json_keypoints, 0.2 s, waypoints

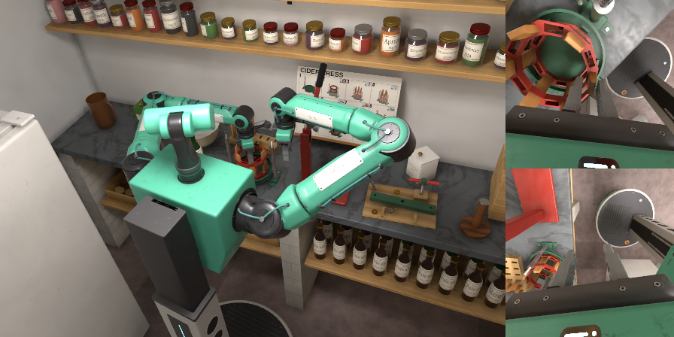R 381 -144 360, -1 0 -100, -95 -31 1, 42. L 502 104 153, 1 -2 -100, -81 -59 0, 21. Base. Camera -611 -712 1341, 60 44 -67, 50 -86 -11
{"right": {"points": [381.6, -144.1, 479.9, 409.8, -134.7, 359.6, 351.3, -153.7, 360.1]}, "left": {"points": [500.7, 105.8, 273.2, 485.5, 92.1, 153.3, 518.5, 115.9, 153.3]}, "base": [0.0, 0.0, 0.000]}

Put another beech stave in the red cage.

{"right": {"points": [381.4, -144.4, 479.9, 409.6, -135.0, 359.6, 351.1, -154.1, 360.2]}, "left": {"points": [502.0, 105.6, 289.4, 486.7, 91.8, 169.4, 519.6, 115.9, 169.4]}, "base": [-0.1, 0.1, 0.000]}
